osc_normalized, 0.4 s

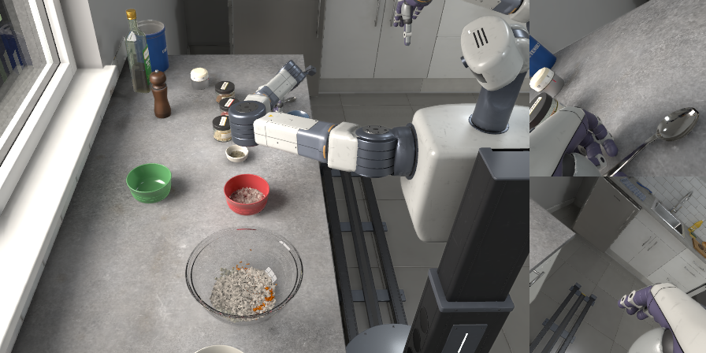R 514 76 343, 0 0 -100, 100 0 0, 96, tips 15 -12 123, 21 106 124, 4 106 125, -13 107 122, -28 104 102. L 646 433 -5, 3 2 -100, -81 -59 -3, 9, tips 17 -30 106, 18 -64 108, 6 -43 74, -10 -40 66, -21 -39 60. Base. Camera -842 485 985, 76 -1 -65, -2 -100 0

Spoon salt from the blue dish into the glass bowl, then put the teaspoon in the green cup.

[0.000, 0.000, 0.000, 0.000, 0.000, 0.000, -1.00, 0.000, 0.000, 0.000, 0.000, 0.000, 0.000, 0.000, 0.000, 0.000, 0.000, 0.000, 0.000, 0.000, 0.000, 0.000, 0.000, 0.000, 0.000, 0.000, 0.000, 0.000, 0.98, 0.001, -0.029, -0.001, 0.004, 0.051, 0.001, 0.000, 0.000, 0.000, 0.000, 0.000, 0.000, 0.000, 0.000, 0.000, 0.000, 0.000, 0.000]
